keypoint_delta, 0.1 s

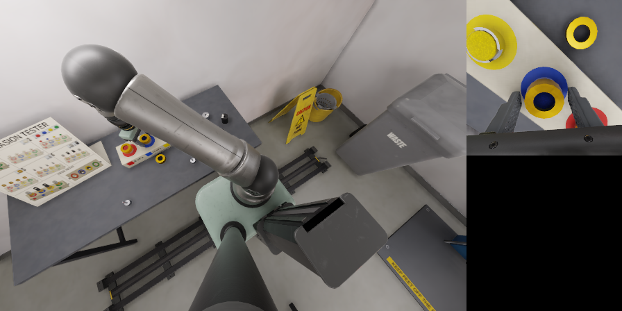R -428 667 353, 0 100 0, -18 0 -98, 60. Base. Camera 753, 0 93 37, 100 0 0

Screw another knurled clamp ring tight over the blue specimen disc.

R500500499499500500501500500 B500500500
